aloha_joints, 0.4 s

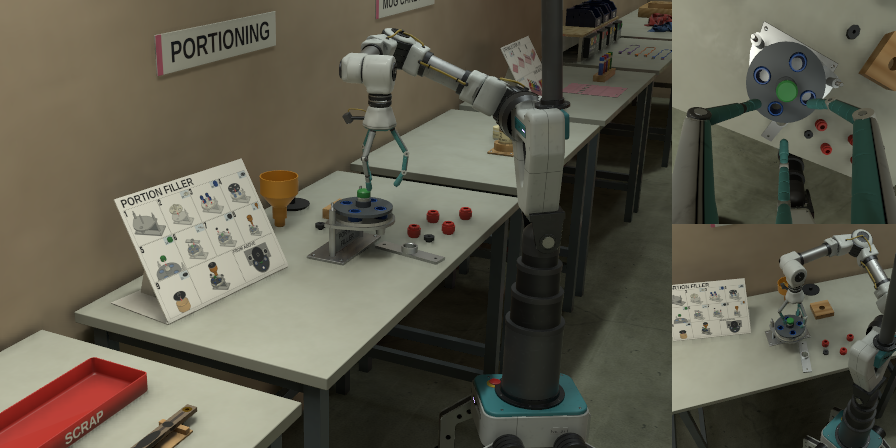R joints 120 26 -99 101 -68 88 17, 448 8 197, 0 0 -100, -56 -83 0, 79, tips 0 -46 200, 40 23 200, -39 23 200. Torso joints 294. Base. Camera 655 2280 900, -4 -94 -34, -100 4 0
[2.090, 0.446, -1.729, 1.757, -1.184, 1.539, 0.300, 0.45, 0.000, -0.046, 0.200, 0.040, 0.023, 0.200, -0.039, 0.023, 0.200, 0.294, 0.000, 0.000, 0.000]

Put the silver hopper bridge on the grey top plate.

[2.060, 0.447, -1.670, 1.808, -1.194, 1.567, 0.004, 0.45, 0.000, -0.045, 0.200, 0.040, 0.023, 0.200, -0.040, 0.023, 0.200, 0.294, 0.000, 0.000, 0.000]
